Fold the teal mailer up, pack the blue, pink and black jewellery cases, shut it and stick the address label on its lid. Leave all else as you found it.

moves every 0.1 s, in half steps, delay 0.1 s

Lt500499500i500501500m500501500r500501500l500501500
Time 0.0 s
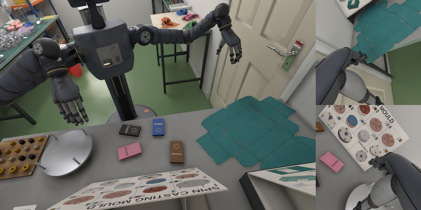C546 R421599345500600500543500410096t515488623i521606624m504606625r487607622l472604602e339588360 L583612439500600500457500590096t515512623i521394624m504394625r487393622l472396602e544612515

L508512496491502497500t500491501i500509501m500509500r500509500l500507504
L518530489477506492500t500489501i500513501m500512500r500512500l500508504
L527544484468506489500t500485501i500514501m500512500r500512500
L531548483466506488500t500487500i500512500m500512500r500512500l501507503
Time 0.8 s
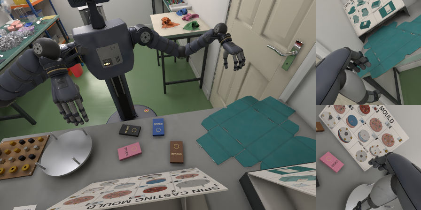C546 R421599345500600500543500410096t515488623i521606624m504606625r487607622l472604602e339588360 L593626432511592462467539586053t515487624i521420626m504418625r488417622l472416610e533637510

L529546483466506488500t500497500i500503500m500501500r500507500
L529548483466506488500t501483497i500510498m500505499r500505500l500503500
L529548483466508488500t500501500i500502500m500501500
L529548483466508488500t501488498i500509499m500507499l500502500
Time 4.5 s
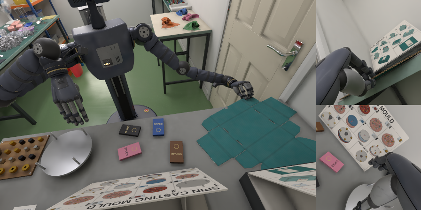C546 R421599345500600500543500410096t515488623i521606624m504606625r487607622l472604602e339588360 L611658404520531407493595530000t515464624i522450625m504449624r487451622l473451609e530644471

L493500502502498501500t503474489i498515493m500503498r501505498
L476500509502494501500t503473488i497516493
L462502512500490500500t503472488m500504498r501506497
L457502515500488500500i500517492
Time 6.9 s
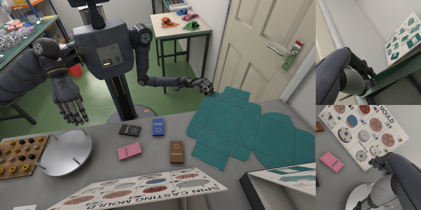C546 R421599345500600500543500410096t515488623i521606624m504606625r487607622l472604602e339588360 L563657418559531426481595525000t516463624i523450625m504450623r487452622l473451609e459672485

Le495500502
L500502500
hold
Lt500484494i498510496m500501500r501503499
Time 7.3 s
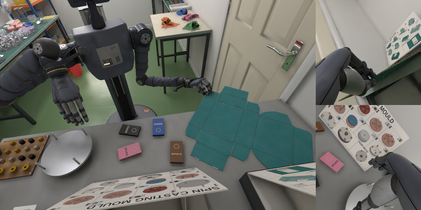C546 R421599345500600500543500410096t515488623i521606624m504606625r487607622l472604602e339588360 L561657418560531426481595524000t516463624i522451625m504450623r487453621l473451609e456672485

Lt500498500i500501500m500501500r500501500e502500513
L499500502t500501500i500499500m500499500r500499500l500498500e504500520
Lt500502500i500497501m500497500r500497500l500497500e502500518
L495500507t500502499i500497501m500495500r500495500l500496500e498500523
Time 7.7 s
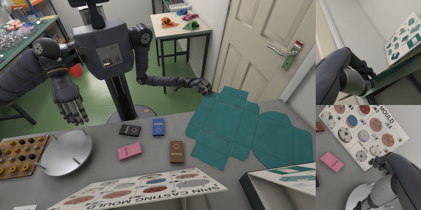C546 R421599345500600500543500410096t515488623i521606624m504606625r487607622l472604602e339588360 L561658419560531426481595524002t516466625i522449626m504450623r487452622l473450609e456672488

L485500518t500506499i500490500m500492500r500490500l500489500e491496537
L481492525502504501500t499514499i499482499m500483501r499480501l500484500e501494566
L483478519509514505500t499512500i499482500m500485502r500484500l500484500e536488604
L488470511514524507500t499507501i499487500m500488502r501490500l500490500e574478629
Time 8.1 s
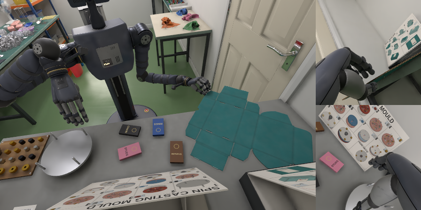C546 R421600345500600500543500410096t515488623i521606624m504606625r487607622l472604602e339588360 L558656422557533425481594526023t515475624i522437626m504437624r486437622l473437609e456671497

L493468502516528508500i499495500r501494499l500492500e598464627
L495466496516530508500t500499500i500499499m500497500
L494466492516530508500l500496500
L493466491518528508500m500499500
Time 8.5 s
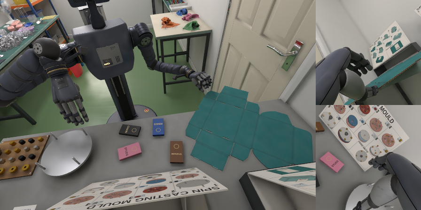C546 R421599345500600500543500410096t515488623i521606624m504606625r487607622l472604602e339588360 L556650422538546420483589542035t515478625i521428626m504429625r487429621l473427609e476664523

L491466489519526507500
L490468486521526505500
L488470481524526504500
L483472477525524502500
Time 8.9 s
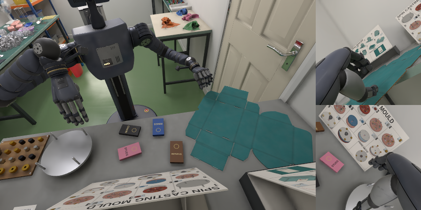C546 R421599345500600500543500410096t515488623i521606624m504606625r487607622l472604602e339588360 L553643419519560422489580559035t515478624i521428625m504428625r487428621l473426609e501646539

L478476473525522500500
L477478469528520499500
L476478466528520499500e584396476
L472480465528520499500e566428463
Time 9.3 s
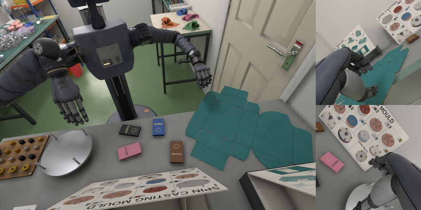C546 R421599345500600500543500410096t515488623i521606624m504606625r487607622l472604602e339588360 L547639414506575434500566575035t515478624i521428625m504428625r487428621l473426609e523621541

L474480466528518499500e557438456
L476480466528518499500
L475482468528520499500
L474480466528520497500
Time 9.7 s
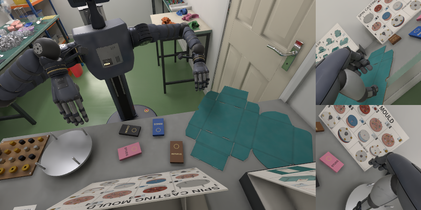C546 R421599345500600500543500410096t515488623i521606624m504606625r487607622l472604602e339588360 L541635407499588452512548587035t515478624i521428625m504428625r487428621l473426609e537605531

L474480466528520497500
L474480466528520499500
L474482466528520499500
L478486473522516499500
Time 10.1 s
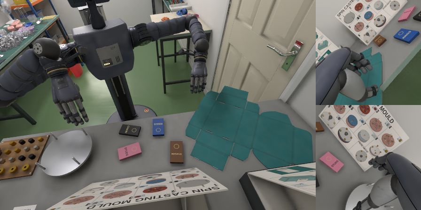C546 R421599345500600500543500410096t515488623i521606624m504606625r487607622l472604602e339588360 L535631400494596473527528592035t515478624i521428625m504428625r487428621l473426609e547589516

L487492487511508499500
hold
hold
L502500501
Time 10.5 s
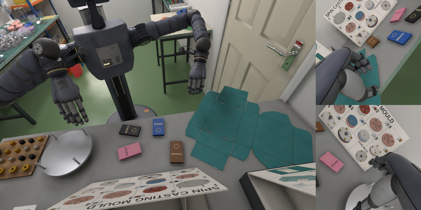C546 R421599345500600500543500410096t515488623i521606624m504606625r487607622l472604602e339588360 L533630398493598481532520592035t515478624i521428625m504428625r487428621l473426609e549581507

R498498499 L501498498
R498490499e500490500 L501490498e500492500
R500478500e500478500 L500478500e500480500
R501468503e500468500 L499468502e499468502
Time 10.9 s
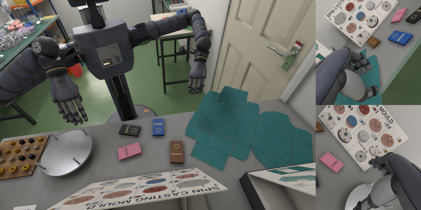C546 R421598345500600500543500410096t515488623i521606624m504606625r487607622l472604602e339587360 L533628397493598481532521592035t515478624i521428625m504428625r487428621l473426609e549580507

R499458502e503464499 L499458502e499466502
R500456500e503462499 L500454500e500466500
R500460500e503462499 L500460500e500464500
R500462500e500462500 L500464500e500462500
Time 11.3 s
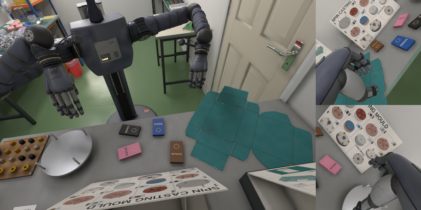C546 R421589345500600500543500410096t515488623i521606624m504606625r487607622l472604602e339579360 L533619397493598480532521592035t515478624i521428625m504428625r487428621l473426609e549573507

R500464500e498464499 L500466500e500464500
R498464499e500464500 L500464500e500464500
R498464499e500464500 L500464500e500464500
R500464500e500464500 L500464500e500462500
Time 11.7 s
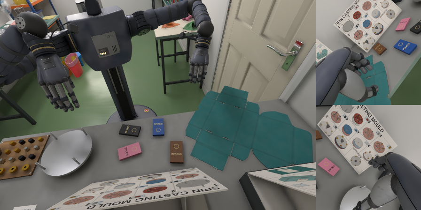C546 R421580345500600500543500410096t515488623i521606624m504606625r487607622l472604602e339571360 L533611397493598480532521592035t515478624i521428625m504428625r487428621l473426609e549565507

R500462500e500462500 L500462500e500462500
R500462500e500462500 L500462500e500462500
R500464500e500464500 L499464502e500462500
R500460500e500460500 L499460502e500460500
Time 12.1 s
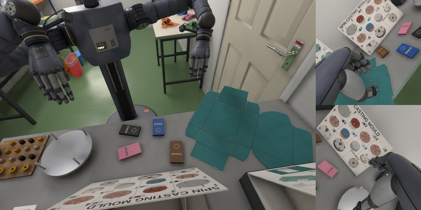C546 R421572345500600500543500410096t515488623i521606624m504606625r487607622l472604602e339563360 L533603397493598480532521592035t515478624i521428625m504428625r487428621l473426609e549556507

R499460502e500458500 L500458500e500458500
R499460502e500458500 L500458500e500458500
R500458500e500458500 L500458500e500458500
R500458500e500458500 L498458499e500458500
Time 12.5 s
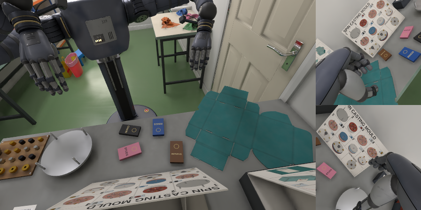C546 R421563345500600500543500410096t515488623i521606624m504606625r487607622l472604602e339554360 L533594398493598480532521592035t515478624i521428625m504428625r487428621l473426609e549547508

R500460500e500458500 L498460499e500460500
R500464500e497462501 L500464500e500462500
R500472500e497468501 L500474500e500466500
R500484500e497480501 L500484500e501474498
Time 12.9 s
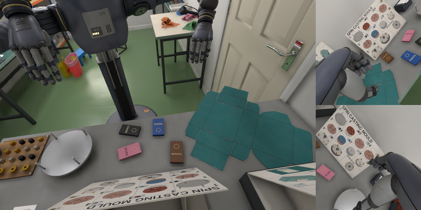C546 R421555345500600500543500410096t515488623i521606624m504606625r487607622l472604602e339544360 L533585397493598480532521592035t515478624i521428625m504428625r487428621l473426609e549538507

hold
hold
hold
hold
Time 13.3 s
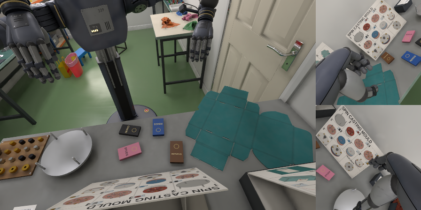C546 R421554345500600500543500410096t515488623i521606624m504606625r487607622l472604602e339542360 L533584398493598481532521592035t515478624i521428625m504428625r487428621l473426609e549535507

hold
B500500503
B500500513
R500500500 B500500529
L503500503 B500500544
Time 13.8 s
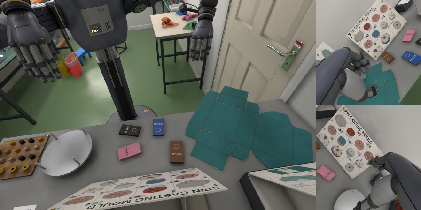C546 R423553345500600500545500411096t515488623i521606624m504606625r487607622l472604602e340542359 L534584399493598481531521593035t515478624i521428625m504428625r487428621l473426609e548535509

R505498504 B500500556
R505498504 B500500564
L501500503 B500500568
R500500500 B500500568
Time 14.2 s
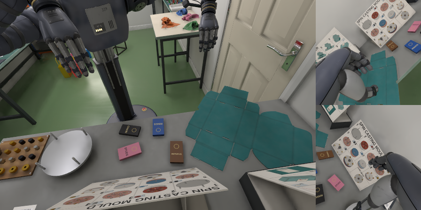C546 R445553349500600500559500419096t515488623i521606624m504606625r487607622l472604602e361542349 L546584421497598480515521597035t515478624i521428625m504428625r487428621l473426609e541535531

B500500564
B500500557
B500500546
B500500533
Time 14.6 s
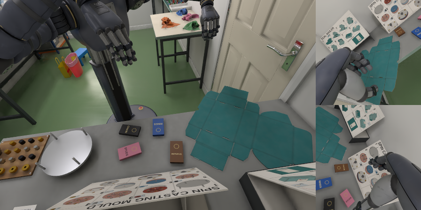C546 R470554358500600500573500432096t515488623i521606624m504606625r487607622l472604602e387542342 L554584448501598479496521598035t515478624i521428625m504428625r487428621l473426609e528535556

R497500497 B500500518
R496500496 L498498496 B503500506
R496500496 L497498494 B512500502
B524500505
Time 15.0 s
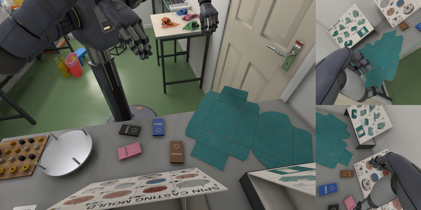C546 R477553362500600500578500437096t515488623i521606624m504606625r487607622l472604602e397542340 L556584458502598479489521597035t515478624i521428625m504428625r487428621l473426609e523535563

B536500509
B546500511
B554501514
B559501516
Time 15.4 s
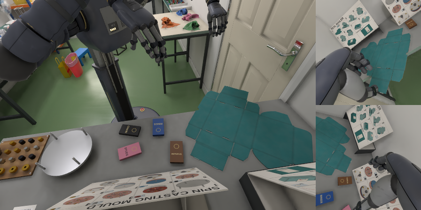C546 R491553354500600500579500439096t515488623i521606624m504606625r487607622l472604602e411542330 L567584452503598479487521597035t515478624i521428625m504428625r487428621l473426609e533535556

B562501515
B562501515
B558501515
B553501513
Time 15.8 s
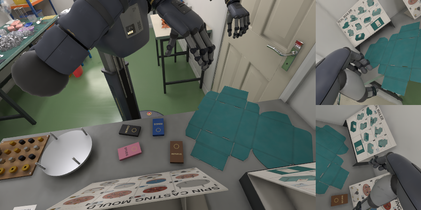C546 R519554342500600500582500443096t515488623i521606624m504606625r487607622l472604602e440542314 L590584443504598480482521596035t515478624i521428625m504428625r487428621l473426609e550535546

B545501511
B535500509
B523500505
B510500503
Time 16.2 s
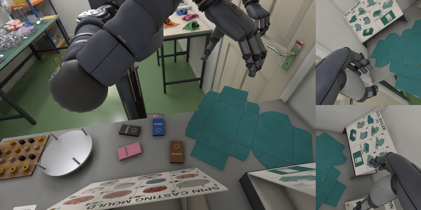C546 R541554333500600500584501446096t515488623i521606624m504606625r487607622l472604602e462542303 L608585436504598480479520596035t515478624i521428625m504428625r487428621l473426609e563535538

hold
hold
L497498503
hold
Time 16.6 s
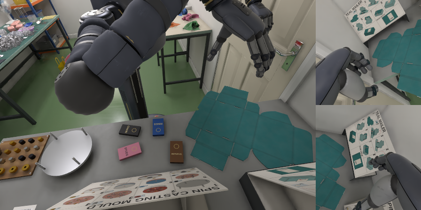C546 R542553333500600500584500446096t515488623i521606624m504606625r487607622l472604602e465542301 L609584436504598480479521595035t515478624i521428625m504428625r487428621l473426609e565535538

hold
hold
hold
hold
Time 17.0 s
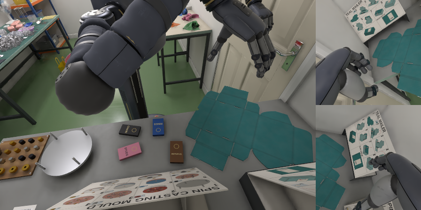C546 R543554332500600500584500446096t515488623i521606624m504606625r487607622l472604602e464542301 L610584436504598480478521595035t515478624i521428625m504428625r487428621l473426609e565535538

hold
E500501
E501514
E502539
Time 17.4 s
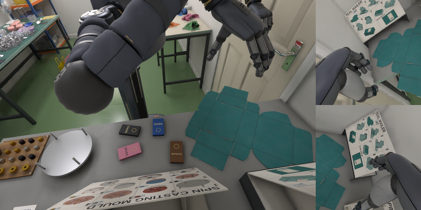C546 R542553332500600500584500446096t515488623i521606624m504606625r487607622l472604602e464542301 L610584436504598480479521595035t515478624i521428625m504428625r487428621l473426609e565535538

E503565
E504574
E503561
hold
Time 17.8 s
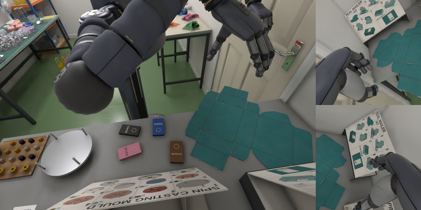C546 R542553333500600500584500446096t515488623i521606624m504606625r487607622l472604602e464542301 L610584436504598480479521595035t515478624i521428625m504428625r487428621l473426609e565535538

hold
hold
hold
hold
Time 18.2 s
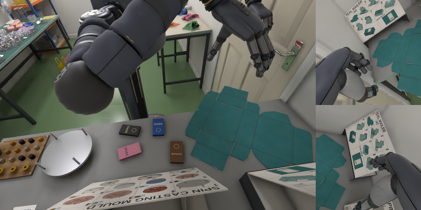C546 R542553332500600500584500446096t515488623i521606624m504606625r487607622l472604602e464542301 L610584436504598480479521595035t515478624i521428625m504428625r487428621l473426609e565535538

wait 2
Rm500499500
Ri498500500m500485500r500492501l500499501
Ri496500500m500453485r500462496l502480507
Ri495500500m501444465r502437471l505448499
Rm502456453r502445450l507437472
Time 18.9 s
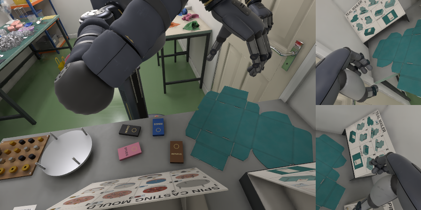C546 R542553332500600500584500446087t515488623i518605624m504574619r487583622l473593607e464542301 L610584436504598480479521595035t515478624i521428625m504428625r487428621l473426609e565535538

Ri498500500m502481463r502471451l505457452
Rr501494471
Rl500500481
Rr501501497
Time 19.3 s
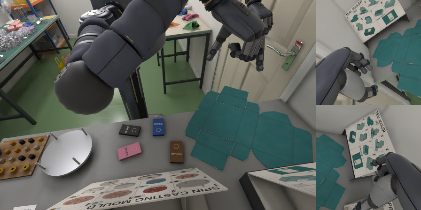C546 R542553332500600500584500446072t515488623i516605624m506544575r490539568l478539563e464542301 L610584436504598480479521595035t515478624i521428625m504428625r487428621l473426609e565535538

Rl501500498 Lt500501501i499498501m500501500
Rr500501499 Lt500508502i499490502m500508496r500505498l500501500
Lt500520501i497478501m501524477r501518487l503515496
Lt500529499i495472498m502525462r502530467l506532480
Lt500527497i495476496m501517460r503527453l506533462
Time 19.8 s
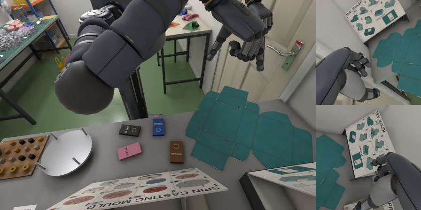C546 R542553332500600500584500446072t515488623i516605624m506543575r490540566l479539560e464542301 L610584436504598480479521595046t515490626i519413627m505445612r488440614l474435608e565535538

Li498486497m500506471r501513460l502519458
Li499495498m501503489l500504473
Lm501501494r500499492l501500489
Li499500500l501500495
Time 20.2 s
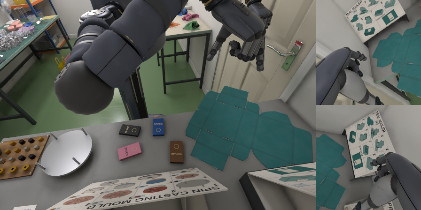C546 R542553332500600500584500446072t515488623i516605624m506543575r490540566l479539560e464542301 L610584436504598480478521595071t515512623i516395624m506457577r489460568l478461564e565535538

R495516497500494500500t500506502i499494502 L496510498t500494502i499512502l501500496
R486556488500480497500t500512501i499489501 L489536496503500500500t500488502i499519497r500500499
R480588480499470496500i500488501 L482556494506500501500t500489501i500516497
R474598477499466496500t500511499i500489497 L477562490506500501500t500489499i500512488
